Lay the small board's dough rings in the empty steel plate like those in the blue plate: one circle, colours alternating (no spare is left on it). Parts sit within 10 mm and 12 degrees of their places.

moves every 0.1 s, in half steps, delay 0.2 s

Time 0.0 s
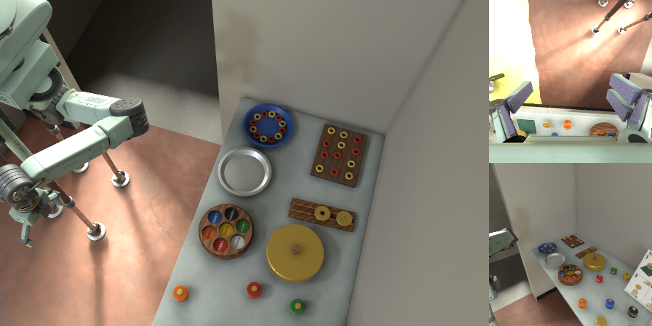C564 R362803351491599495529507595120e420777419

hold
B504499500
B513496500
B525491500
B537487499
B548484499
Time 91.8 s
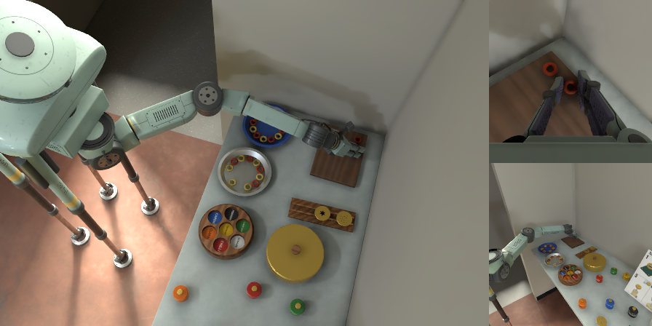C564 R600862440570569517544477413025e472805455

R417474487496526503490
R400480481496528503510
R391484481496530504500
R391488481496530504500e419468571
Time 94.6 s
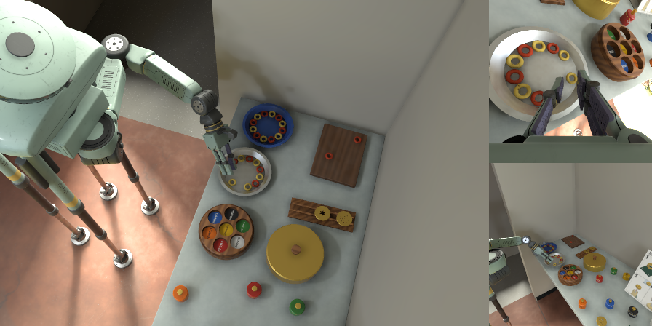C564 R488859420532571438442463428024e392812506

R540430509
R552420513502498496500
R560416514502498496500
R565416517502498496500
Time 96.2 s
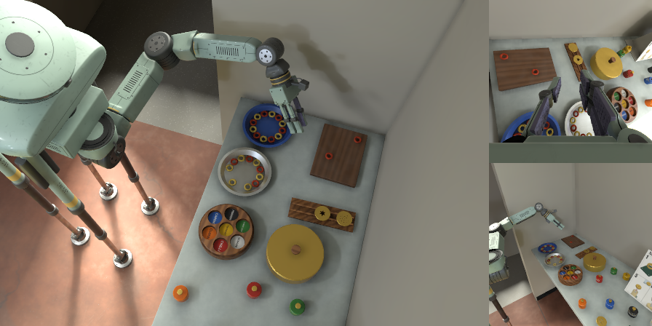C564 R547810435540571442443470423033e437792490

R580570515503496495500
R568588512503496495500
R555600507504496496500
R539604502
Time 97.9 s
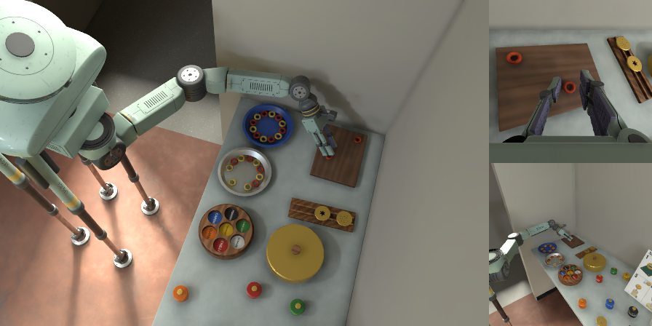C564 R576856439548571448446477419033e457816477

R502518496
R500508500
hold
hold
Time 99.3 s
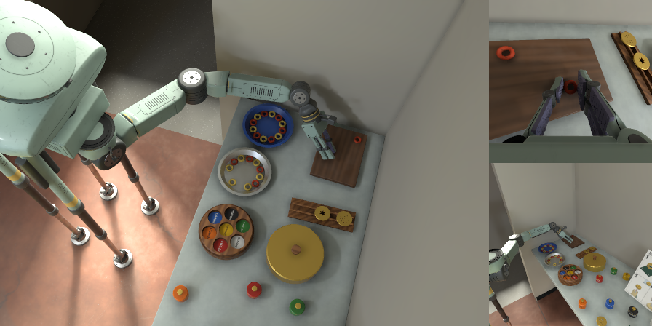C564 R577861437548571448446477419025e457819477

R408472483497504505500e432472560
R395480481496504504500e423480560
R390486478496504504500
R390492478497504505500
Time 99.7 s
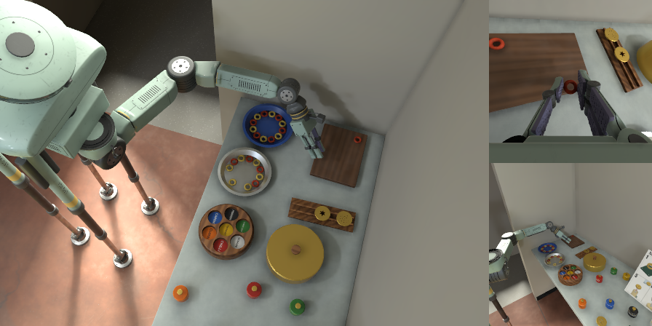C564 R563855434546571447446476420025e447814487

R390494478497506505500
R390498478495506506500
R390500478495504506500
R390500478496504507500
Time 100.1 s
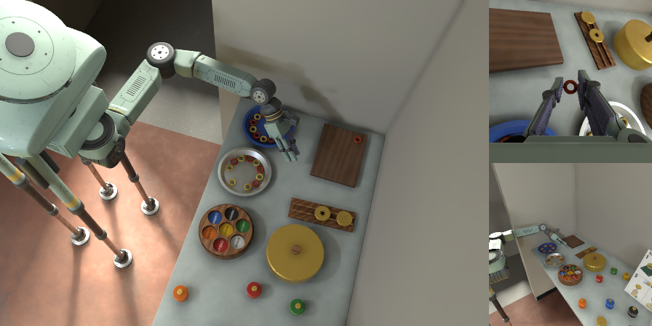C564 R540853430543571445445473421025e429810497

R390502478497506505500
R390506478496506504500
R390510478496504504500
R398514480496504507500
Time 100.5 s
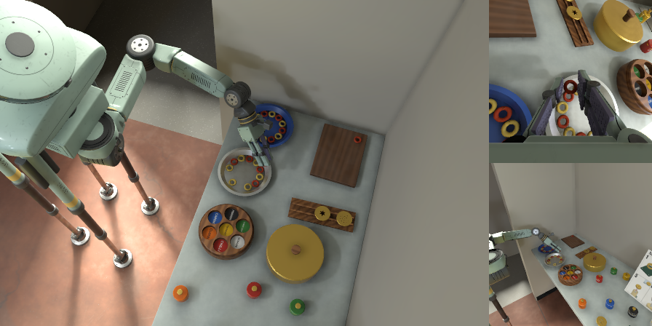C564 R517853425539571442444469424025e413808503

R408516483496504507500
R430518487497504505500
R454520490498504504500
R476518495498504504500
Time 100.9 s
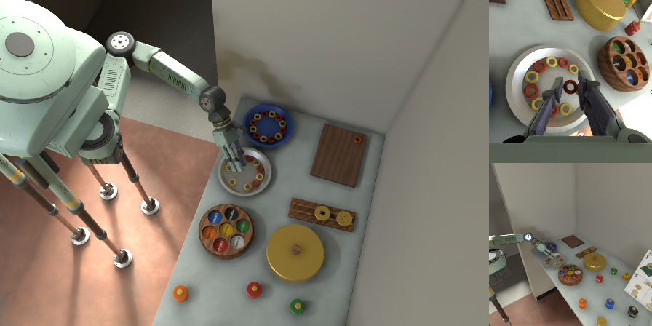C564 R495856421535571439443465426025e396808506

hold
R499502502
hold
hold
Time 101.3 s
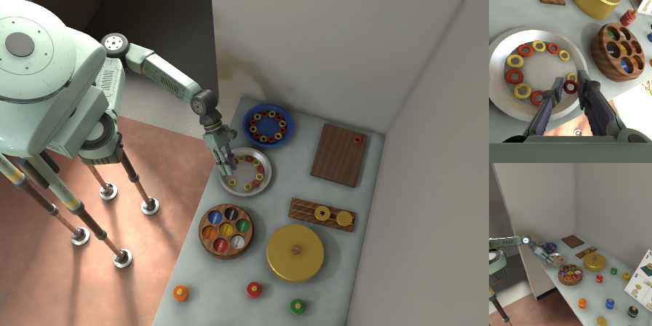C564 R488859420533571438443463427025e392810506

hold
R500516500
R500530500
R500528500
R500518500
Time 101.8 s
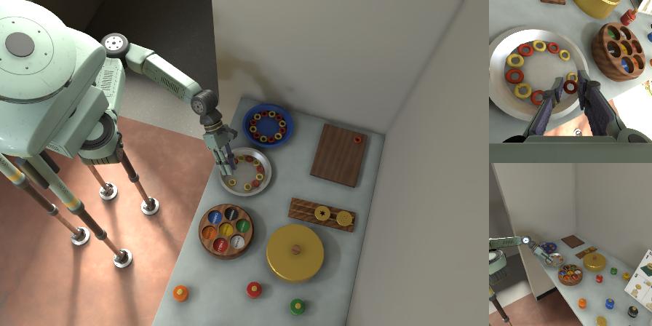C564 R488860420533571438442463427025e392811506

hold
hold
R500500500
hold
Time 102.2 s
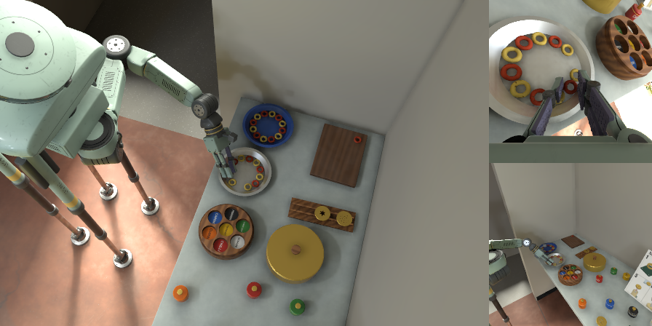C564 R488865420533571438442463427025e392813506

R500500500500500500508
hold
hold
hold
hold
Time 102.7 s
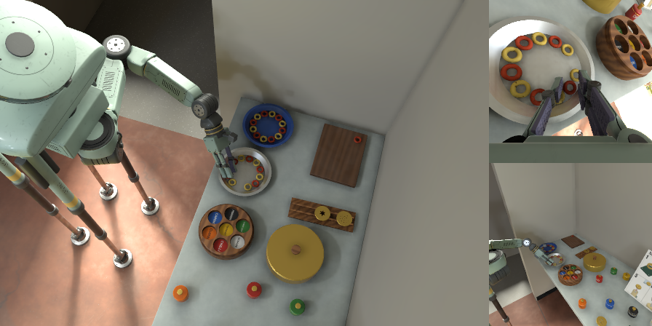C564 R488865420533571438442463427030e392813506

R504492500500498500500
R510482503501494498500
R529472510501486498500
R550468516503480499500
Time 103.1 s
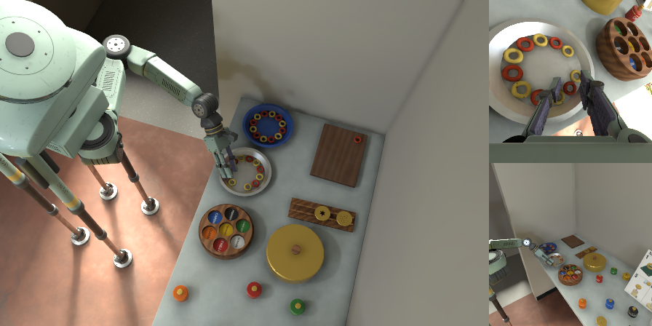C564 R489863420533571438443463427033e392812506

R573470523503474499500
R588474526504470497500
R597478529504470497500
R599482530504470497500
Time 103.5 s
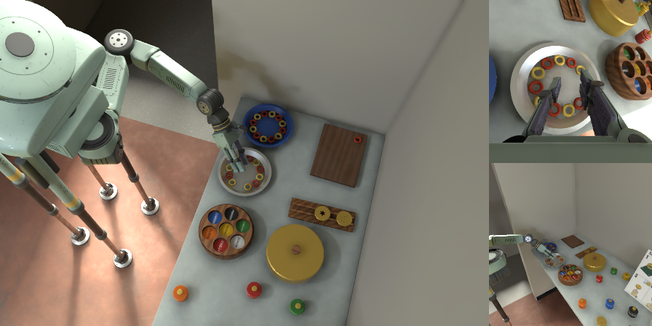C564 R501857424543572445455464418033e397805506

R598486532504468497500
R598488532504468496500
R598490532504468496500
R598492532504470497500
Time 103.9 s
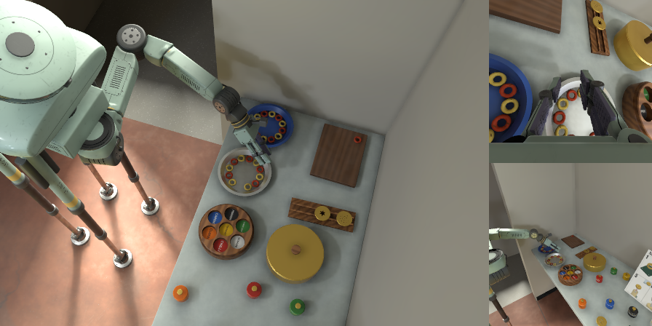C564 R522853430555572458474467409033e410795502

R600494532504468497500
R599496530504468497500
R597498529504470496500
R601498531506468496500
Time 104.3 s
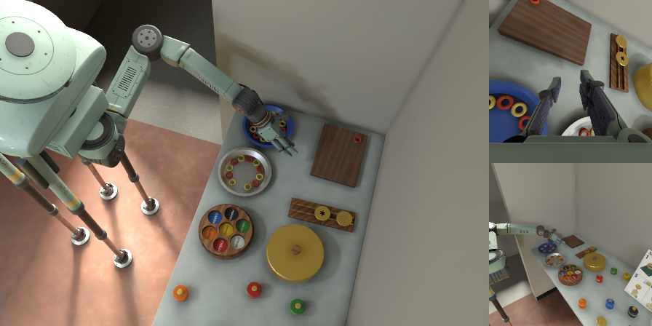C564 R543852436564572473494470405033e424788496

R598500532505468498500
R597502531504468497500
R598504532504468496500
R601506531506470496500
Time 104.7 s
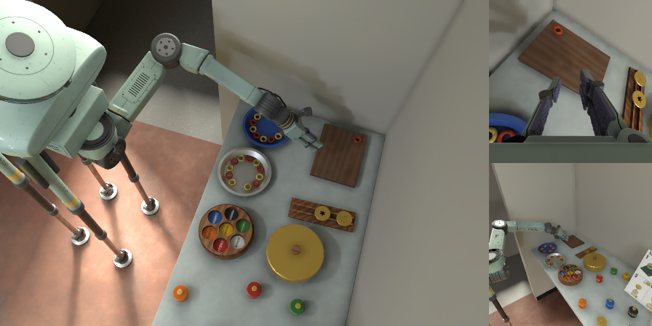C564 R564851443569572490515472405033e440787487

R601508531505470498500
R597510529504468497500
R588514524504468496500
R580516520506468496500
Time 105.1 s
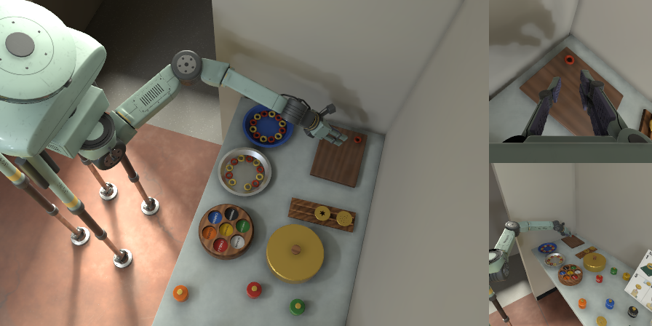C564 R585852449570571507535474410033e456792474

R554518514505474498500
R531518509504480497500
R514512507503488499500
hold
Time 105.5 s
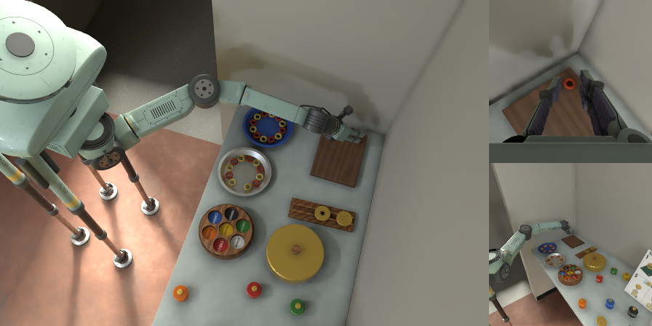C564 R600855452568569523552476418033e469800458

hold
hold
R511520501
R518536500
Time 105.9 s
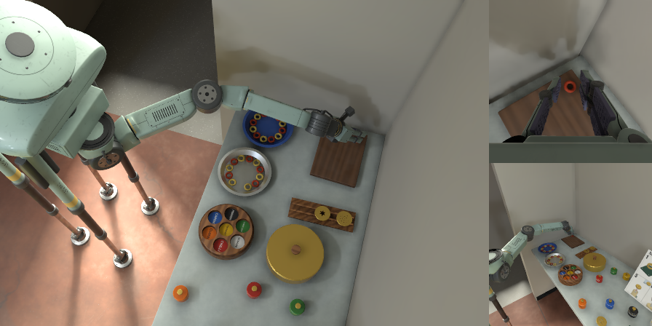C564 R601856453568569526555477420033e472802454

R514538498
R505520498
R500506500
R500502500
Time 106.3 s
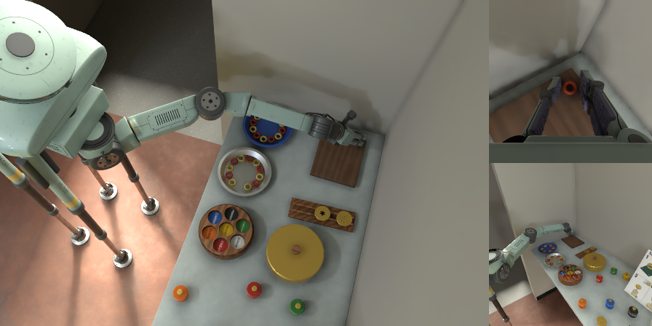C564 R604862453567569526555477420033e474806451

hold
hold
R500502500500500500492
hold
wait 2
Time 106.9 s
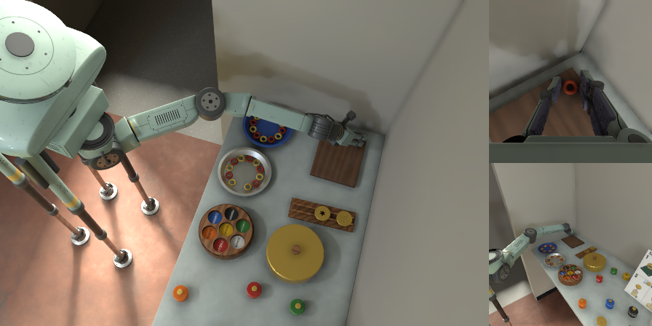C564 R603862453568569526555477420032e474807450

R498496499
R494488499500502500500
R479476492500510500500
R456470485498520499500
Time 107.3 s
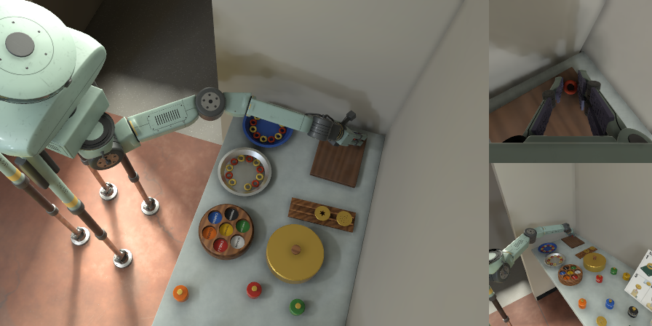C564 R603862453568569526555477420025e474807451

R432472475497528501500
R410476466496534503500
R399482460496536503500
R397486460496536503500e423456573
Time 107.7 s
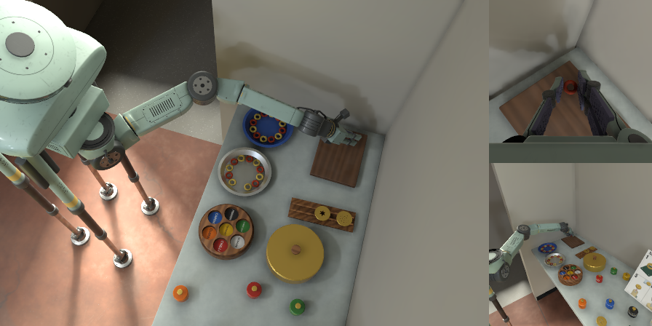C564 R595857449571569517544476414025e466799463

R397492460496536503500e426464563
R395494459496536503500e424470558
R396494457496536503500e427476551
R396498457496536503500e429488547
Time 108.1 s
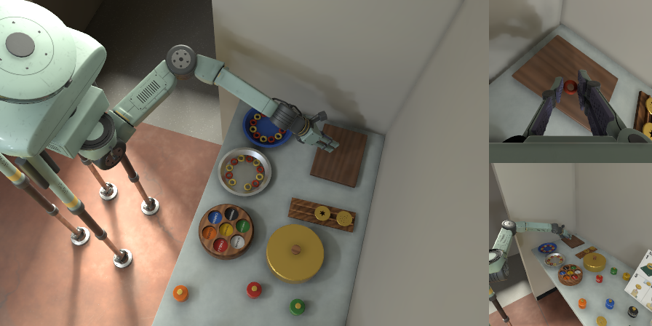C564 R573854441572570497521475405025e450789480

R396500457496536503500e429516552
R396502457496536503500e430528550
R398502458496536503500
R396502457496536503500
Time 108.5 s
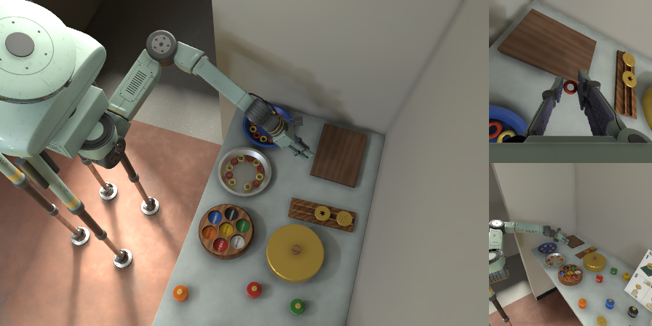C564 R551853432568570478497473404025e434787490

R398504458496536503500
R397506455496538503500
R399510456497536501500
R397512455497536501500
